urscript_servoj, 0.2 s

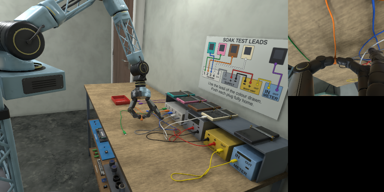R joints -10 52 -26 118 2 20 40, 552 -208 47, -17 -32 -93, 66 -74 14, 4, tips 0 -17 159, 30 104 172, 0 11 161, -30 109 170. Torso joints 620. Base. Camera -140 -821 489, 71 63 -32, 68 -73 7
servoj([-0.1716, 0.9080, -0.4624, 2.0619, 0.0309, 0.3558, 0.6932])
rq_move(248)
set_thumb([0.000, -0.017, 0.159])
set_index([0.030, 0.104, 0.172])
set_middle([0.000, 0.011, 0.161])
set_ring([-0.030, 0.109, 0.170])
set_torso([0.620])
set_base([0.000, 0.000, 0.0000])

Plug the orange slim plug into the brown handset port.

servoj([-0.1656, 0.8494, -0.4825, 2.1117, -0.0058, 0.3412, 0.6487])
rq_move(254)
set_thumb([0.000, -0.010, 0.155])
set_index([0.030, 0.097, 0.175])
set_middle([0.000, 0.001, 0.155])
set_ring([-0.030, 0.111, 0.168])
set_base([0.000, 0.000, 0.0001])
